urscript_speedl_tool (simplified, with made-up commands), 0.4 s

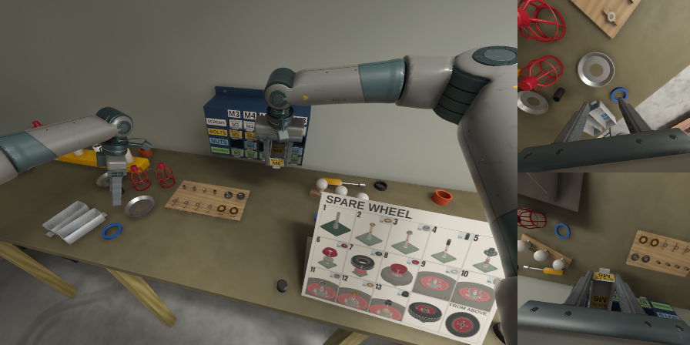R 60 408 537, 3 97 24, -99 0 13, 51. L -487 511 484, -30 93 -20, 55 0 -83, 68. Base. Head -5 40. Camera 617, 0 65 76, 100 0 0

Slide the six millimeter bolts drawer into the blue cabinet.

right: speedl(in_tool([0.000, 0.001, 0.000, 0.00, 0.00, 0.00]), a=5)
right: rq_move(175)
left: speedl(in_tool([-0.110, -0.084, 0.103, -0.26, 0.04, -0.71]), a=5)
left: rq_move(120)
set_base([0.000, 0.000, 0.000])
set_head([0.00, 0.00])
